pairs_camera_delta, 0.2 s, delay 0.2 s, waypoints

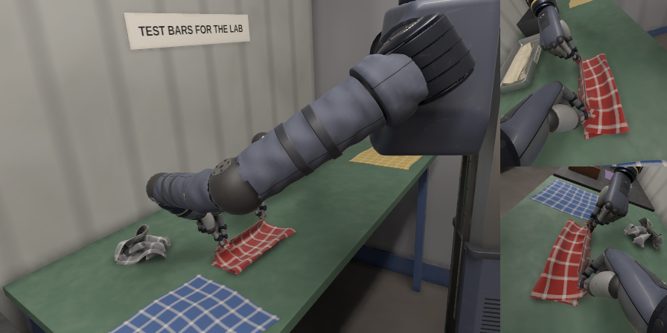R 41 142 1085, 35 93 10, -73 34 -59, 0, tips 14 49 123, 16 58 125, 7 46 63, -10 42 56, -22 42 51. L -78 201 939, 35 93 10, -43 26 -87, 0, tips 18 -52 123, 15 -63 125, 6 -45 63, -10 -43 56, -22 -42 51. Base. Camera 530, -9 -95 -31

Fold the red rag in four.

R: position x=+18 y=-16 z=-21 rotation rx=-2.5 ry=+1.5 rz=-3.6 grip=+1 thumb thumb_x=+6 thumb_y=+32 thumb_z=-18 index index_x=+7 index_y=-33 index_z=-18 middle middle_x=+0 middle_y=+0 middle_z=+0 ring ring_x=+0 ring_y=-1 ring_z=+1 little little_x=+1 little_y=+0 little_z=+0 | L: position x=+18 y=-16 z=-21 rotation rx=-3.1 ry=+1.4 rz=-3.1 grip=+1 thumb thumb_x=+2 thumb_y=-29 thumb_z=-18 index index_x=+7 index_y=+34 index_z=-17 ring ring_x=+0 ring_y=+0 ring_z=+0 little little_x=+1 little_y=+1 little_z=+2 | base forward=+0 left=+0 turn_left=+0.0
